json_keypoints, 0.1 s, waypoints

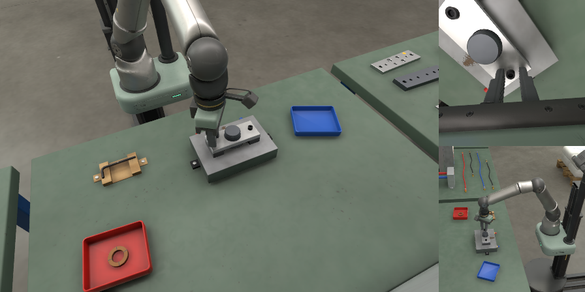R 578 112 945, 0 0 -100, 82 -57 0, 21. Camera 990 -27 1443, -59 22 -77, 39 92 -4
{"arm": {"points": [578.0, 111.9, 1065.2, 560.7, 123.3, 945.2, 594.3, 100.3, 945.1]}}

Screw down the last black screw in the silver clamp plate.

{"arm": {"points": [577.5, 112.2, 1065.4, 560.2, 123.6, 945.4, 593.9, 100.6, 945.3]}}
